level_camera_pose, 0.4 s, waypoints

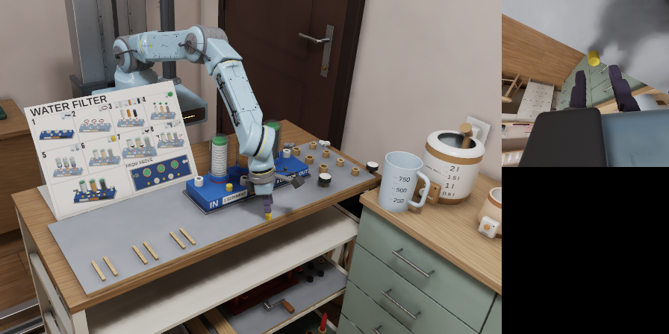R 82 726 1025, 20 98 -4, 15 1 99, 32. Base. Camera 1584, 3 51 86, 100 -5 0
R521681506520598496515501599032 B500500500

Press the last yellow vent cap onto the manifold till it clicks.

R521688507520598496515500599000 B500501500
